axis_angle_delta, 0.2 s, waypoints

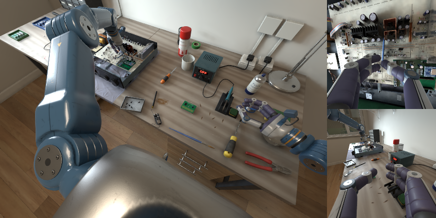R 518 -81 180, 41 90 -17, 91 -42 0, 19, tips 0 -18 145, 12 17 147, -12 18 147. L 623 654 77, 19 22 -96, -11 -96 -24, 0, tips 0 7 142, 12 -10 144, -12 -10 144. Camera 135 36 607, 44 27 -86, 52 -86 -1

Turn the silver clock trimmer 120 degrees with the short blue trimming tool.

right position: 0.0 0.0 0.0; rotation: 0.96 -0.13 -0.25 0.1; gripper: 1.9; thumb: 0.0 -0.1 0.0; index: 0.0 0.1 -0.1; middle: 0.0 0.1 0.0
left position: 0.0 0.0 -0.5; rotation: 0.75 -0.64 -0.17 0.1; gripper: 0.6; thumb: 0.0 0.8 0.3; index: 0.0 -0.4 0.2; middle: 0.0 -0.4 0.2
